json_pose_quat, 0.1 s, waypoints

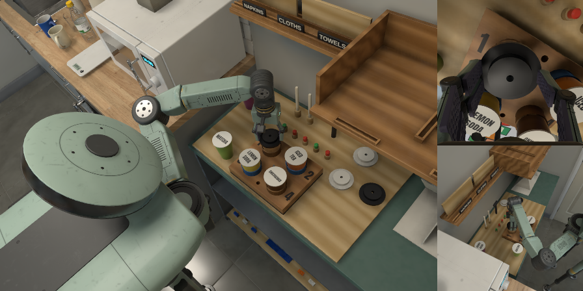R 630 84 144, 0 0 -100, 51 -86 0, 68. Base. Camera 153 -484 1128, 27 55 -79, 72 -66 -21
{"arm": {"position": [0.630, 0.084, 0.144], "rotation": [0.001, 0.965, 0.262, 0.000], "gripper": 0.068}, "base": [0.000, 0.000, 0.000]}

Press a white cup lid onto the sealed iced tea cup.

{"arm": {"rotation": [0.003, 0.965, 0.262, -0.002], "gripper": 0.071}, "base": [-0.001, 0.000, 0.000]}
